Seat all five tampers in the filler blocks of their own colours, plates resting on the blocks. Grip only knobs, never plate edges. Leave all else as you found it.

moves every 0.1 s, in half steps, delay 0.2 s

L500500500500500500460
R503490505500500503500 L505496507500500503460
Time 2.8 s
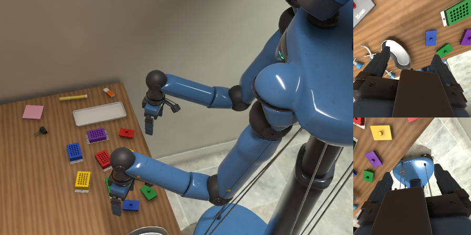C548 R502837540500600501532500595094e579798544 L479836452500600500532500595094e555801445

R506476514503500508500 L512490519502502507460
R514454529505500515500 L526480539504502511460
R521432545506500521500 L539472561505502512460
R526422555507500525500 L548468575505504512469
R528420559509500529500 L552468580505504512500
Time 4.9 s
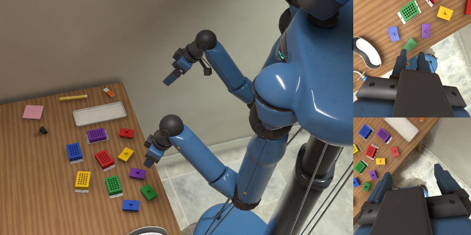C548 R515799571453587516532500595094e599803548 L499823485473596511538500593026e576804443

R500546500e506540500 L500546500e504540498
R500550500e507542498 L500550500e505540497
R500544500e503542500 L500544500e504540498
R500538500e500540500 L500538500e501540499
R500538500e500540500 L500538500e501540499
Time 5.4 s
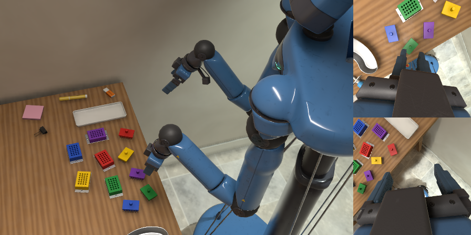C548 R515812571453587516532500595094e601815548 L499836484473596511538500593026e577815442

R500540500e500540500 L500540500e501540499
R500540500e500540500 L500540500e501540499
R500538500e500540500 L500538500e500540500
R501536499e499540501 L501536501e500540500
R501538499e499540501 L501538501e500540500
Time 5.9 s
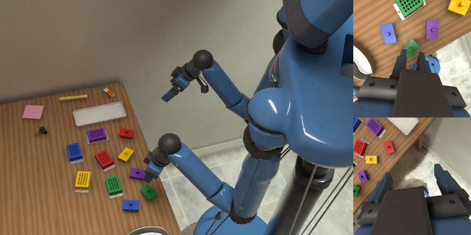C548 R515823571453587516532500595094e601826548 L499847484473596511538500593026e577826442

R500538500e497540500 L500538500e500540500
R500538500e499540501 L499538499e500540500
R500536500e497540500 L500536500e500540500
R500528500e490538502 L500528500e496540502
R500514500e490526502 L500514500e496528502
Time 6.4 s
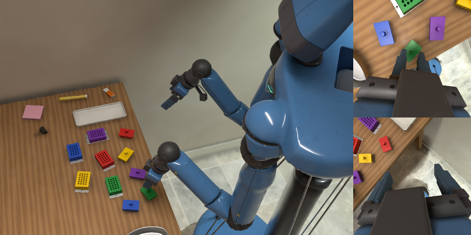C548 R515834571453587516532500595094e600837548 L499858485473596511538500593026e577838442

R500504500 L500504500
hold
hold
hold
hold
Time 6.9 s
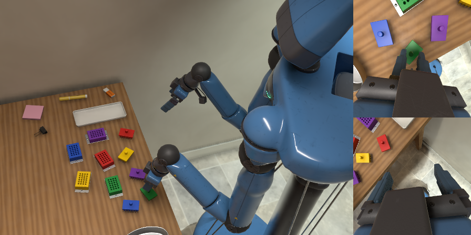C548 R515836571453587516532500595094e599840548 L499860485473596511538500593026e576841443

L500514500
L500526500
L501530499499502501500
L501530499
L500522500501500501500
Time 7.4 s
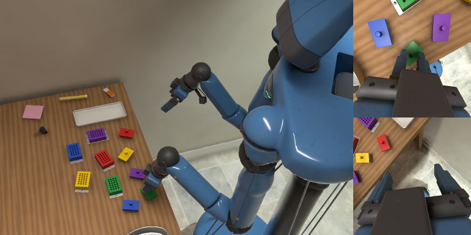C548 R515836571453587516532500595094e599840548 L499865485473596511538500592026e578841442

L500514500
hold
hold
hold
L500500500500500500474
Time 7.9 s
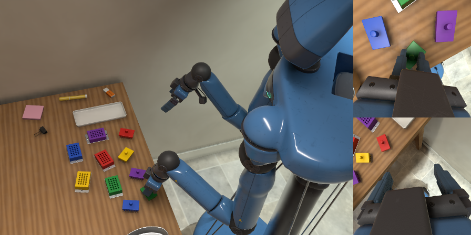C548 R515836571453587516532500595094e599840548 L499868484473596511538500592026e580841441

hold
hold
hold
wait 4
L500478500
L497458500500502500500
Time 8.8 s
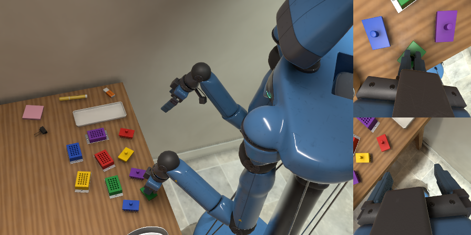C548 R515836571453587516532500595094e599840548 L499868485473596511538500592010e580841441

L486448504499508499500
L469446508499512499500
L446462513500516500500
L423482517500518500500
L411494520500518500500
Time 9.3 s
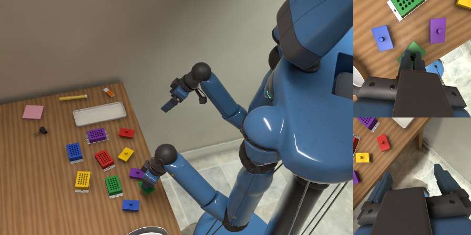C548 R515836571453587516532500595094e599840548 L495857486474596513545500590010e569841447

L408498520501518501500
L415506518501518501500
L426514517499518501500
L447518512500514503500
L469518508501510501500
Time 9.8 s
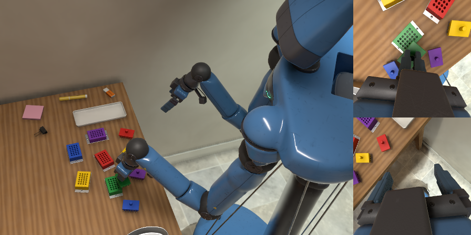C548 R515836571453587516532500595094e599840548 L473856490477596517558500581010e552837453

L486512504
hold
hold
hold
hold
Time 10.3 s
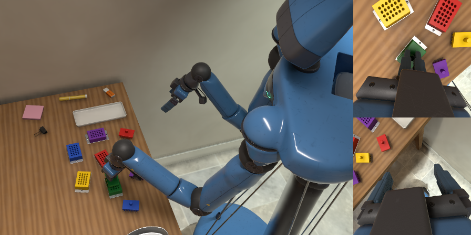C548 R515836571453587516532500595094e599840548 L464860492478595519565500576010e546835455

L504502498
L508506497
L508506497
L505506497500502500500
L501508499
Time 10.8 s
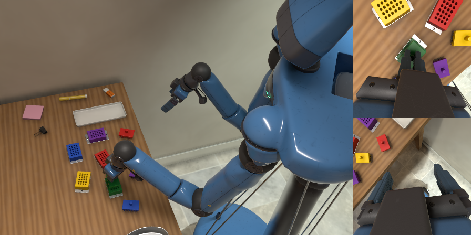C548 R515836571453587516532500595094e599840548 L466861492478596519564500576010e547836454

L500510500
L500510500
L500510500
L501510499
L501510499
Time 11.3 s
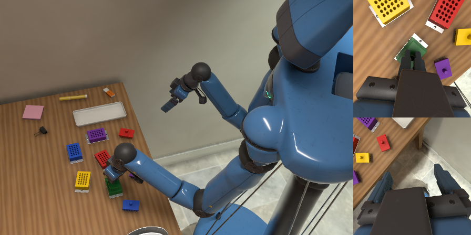C548 R515836571453587516532500595094e599840548 L466863492478596519565500576010e549836454

L500510500
L500510500
hold
hold
L500502500500500500516
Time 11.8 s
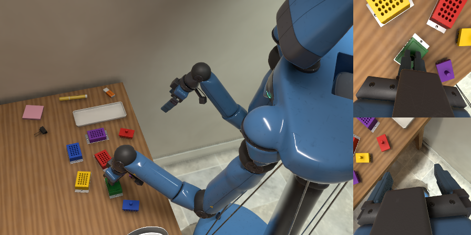C548 R515836571453587516532500595094e599840548 L466866491478595519565500576010e549836453

hold
L500500500
hold
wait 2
L503496500
L503484500
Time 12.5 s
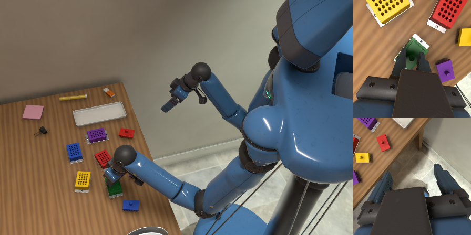C548 R515836571453587516532500595094e599840548 L466866491478596519565500576026e549836453

L501470501500502500500
L510468509500510500500
L528476517500518500500
L550486531500522500500
L569496545500524500500
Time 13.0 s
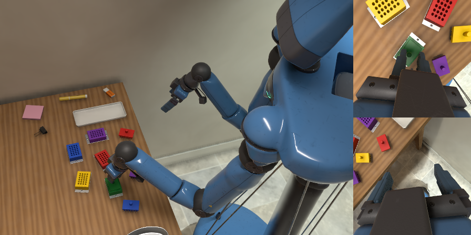C548 R515836571453587516532500595094e599840548 L468860493479595521569500572026e548836454

L575500548499526499500
L569502543499524499500
L550504531500520500500
L531506519501516499500
L513504509501508499500
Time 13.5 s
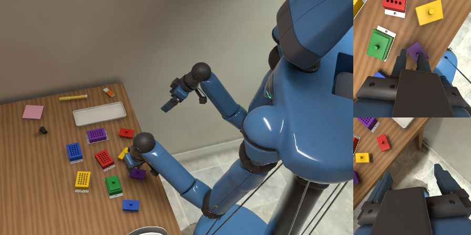C548 R515836571453587516532500595094e599840548 L487860505484596524584501554026e558839454

hold
hold
L500512500
L500524500
L500530500
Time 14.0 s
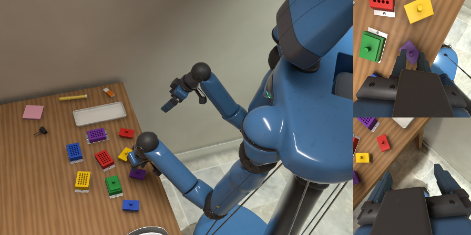C548 R515836571453587516532500595094e599840548 L488860506485596525586500551026e559839454

L500530500
L500522500
L501512499
L501504499
L500502500
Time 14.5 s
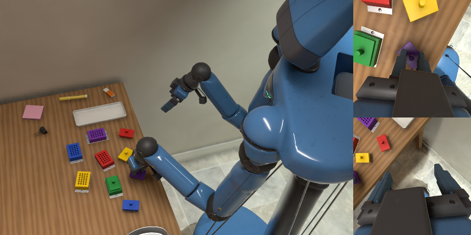C548 R515836571453587516532500595094e599840548 L488868506485596525586500551026e561839452

hold
L500498500500500500474
hold
hold
L500500500
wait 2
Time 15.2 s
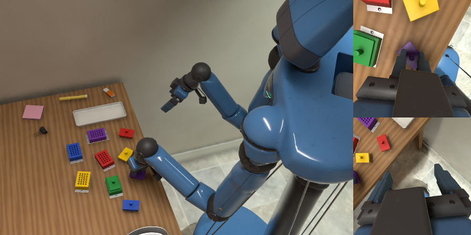C548 R515836571453587516532500595094e599840548 L488868506485596525586500551017e561839452

hold
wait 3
L500480500
L499458501500498500500
L489446512500492500500
L475446526500486500500
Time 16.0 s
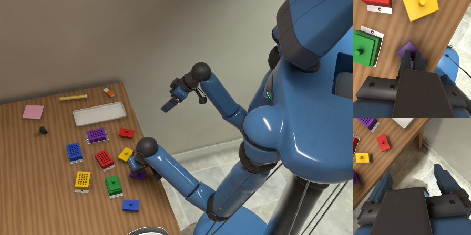C548 R515836571453587516532500595094e599840548 L488865506485596525586500551010e560839453

L453462547500482500500
L436482566500480500500
L424492577500480500500
L421496580500480500500
L423498578501480501500
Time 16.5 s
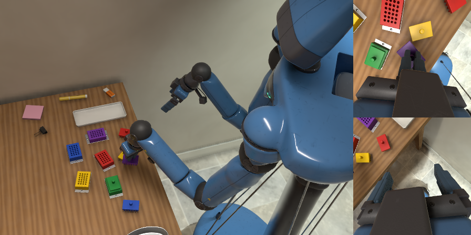C548 R515836571453587516532500595094e599840548 L479856516482596523578500562010e548835462

L423498578501478501500
L423498578500478503500
L423500578500480503500
L431506572501480501500
L439514563501482501500
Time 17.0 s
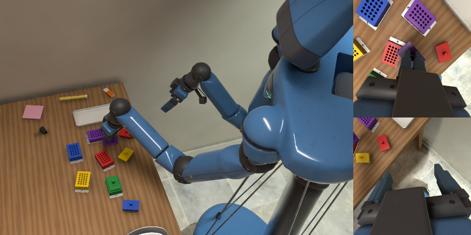C548 R515836571453587516532500595094e599840548 L455855540478596518563500578010e527816483

L455518545501484501500
L470516527501488501500
L485512514501492501500
hold
hold
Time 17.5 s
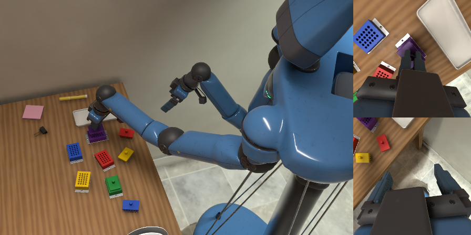C548 R515836571453587516532500595094e599840548 L441859553475596515551500586010e517799493

hold
L504502498
L505504497500502500500
L505506497
L505506497
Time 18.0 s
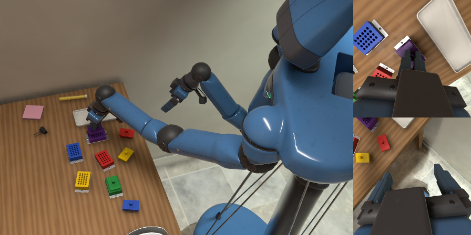C548 R515836571453587516532500595094e599840548 L442860553475596515550500586010e518800492

L504508498
L503510500
L500510500
L500510500
L500510500
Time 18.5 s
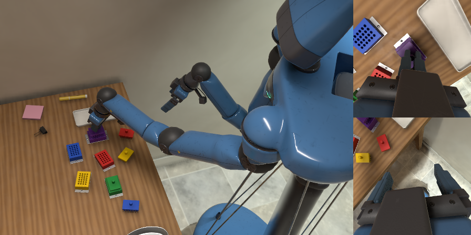C548 R515836571453587516532500595094e599840548 L443862552475596515551500586010e518801492

L500510500
L500508500
L501510499
hold
hold
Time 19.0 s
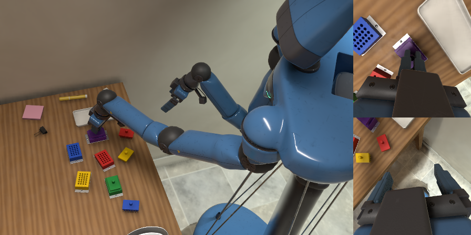C548 R515836571453587516532500595094e599840548 L443865552475596515551500586010e518801492

L500502500500500500516
hold
hold
L500500500
hold
L500486500
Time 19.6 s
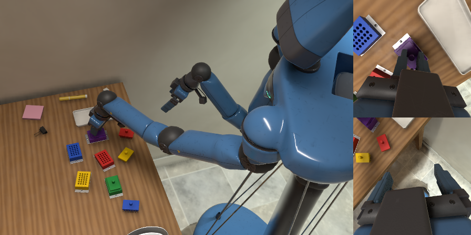C548 R515836571453587516532500595094e599840548 L443866552475596515551500586027e518801492

L503472500
L516468500
L531472504499498499500
L563484508
L591494511497498497500
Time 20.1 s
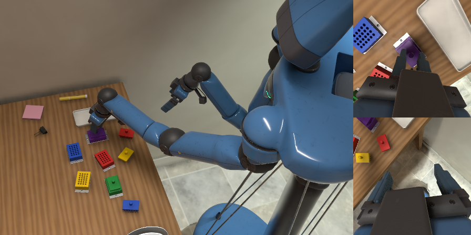C548 R515836571453587516532500595094e599840548 L444861552475596515551500586026e520803491

L604502512498496496500
L599504512
L576508508499498499500
L549506506497498497500
L523504504
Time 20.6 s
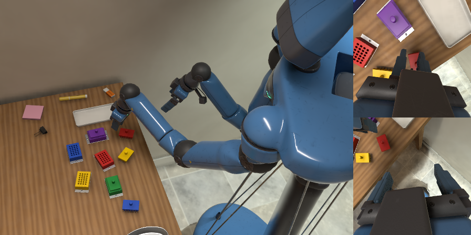C548 R515836571453587516532500595094e599840548 L467859555476596514549500587026e534816489

hold
L500500500
hold
hold
hold
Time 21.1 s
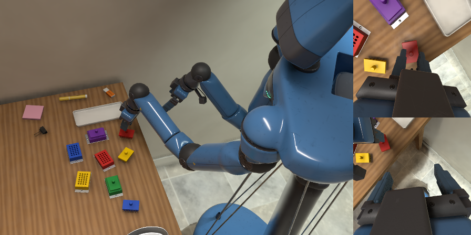C548 R515836571453587516532500595094e599840548 L473860556477597512548500588026e537819489

L500512500
L500526500
L501532499
L501530499
L500522500
L500514500
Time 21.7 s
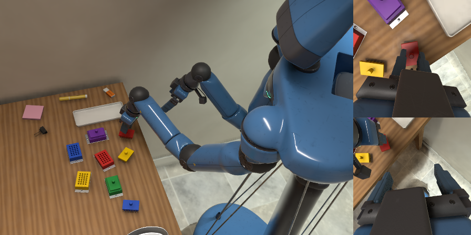C548 R515836571453587516532500595094e599840548 L473866556477597512548500588026e538819488

hold
hold
L500500500500500500474
hold
hold
hold
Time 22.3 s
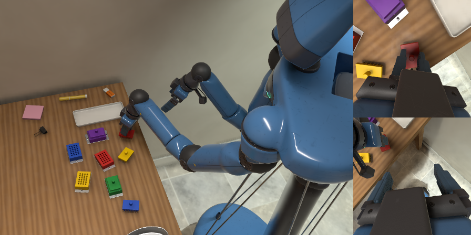C548 R515836571453587516532500595094e599840548 L473868556477597512548500588026e538819488

hold
hold
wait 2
L501478499
L501456499500504500500
L495446493500512500500
